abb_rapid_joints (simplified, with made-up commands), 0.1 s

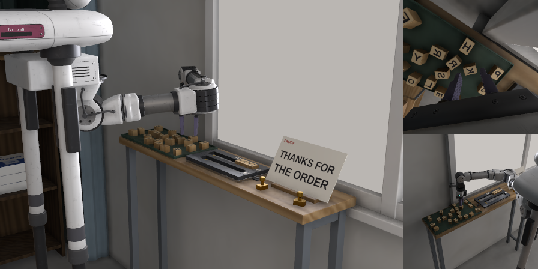R joints 30 94 -86 97 94 -93 24, 738 172 61, 0 0 -100, 69 -73 0, 42. Torso joints 685. Base. Camera -407 -1441 564, 58 77 -25, 80 -60 0
MoveAbsJ [29.9,94.0,-86.4,97.4,94.3,-92.8,24.3], v10, fine, tool0;
g_MoveTo 41.7;
Set_torso [685.0];
Set_base [0.0,0.0,0.0];

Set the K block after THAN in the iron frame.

MoveAbsJ [29.9,93.8,-86.5,97.5,94.1,-92.6,24.4], v10, fine, tool0;
